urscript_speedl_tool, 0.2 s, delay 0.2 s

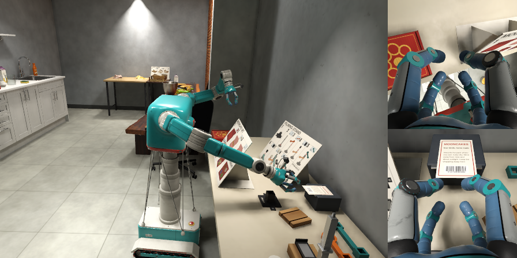R 497 599 989, 90 43 1, -30 64 -71, 35, tips 0 -25 123, 25 0 123, 0 24 123, -25 0 123. L 293 371 1669, 25 88 -40, 55 -47 -69, 30, tips 0 22 123, 22 0 123, 0 -22 123, -21 0 123. Base. Camera 700, 1 32 95, 100 -3 0

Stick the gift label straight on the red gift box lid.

speedl(in_tool([0.010, 0.005, 0.073, 0.01, 0.02, -0.01]), a=5) # right
rq_move(184) # right
set_thumb([0.000, 0.000, 0.000]) # right
set_index([0.000, 0.000, 0.000]) # right
set_middle([0.000, 0.000, 0.000]) # right
set_ring([0.000, 0.000, 0.000]) # right
speedl(in_tool([0.000, 0.000, 0.000, 0.00, 0.00, 0.00]), a=5) # left
rq_move(194) # left
set_thumb([0.000, 0.000, 0.000]) # left
set_index([0.000, 0.000, 0.000]) # left
set_middle([0.000, 0.000, 0.000]) # left
set_ring([0.000, 0.000, 0.000]) # left
set_base([0.000, 0.000, 0.00])
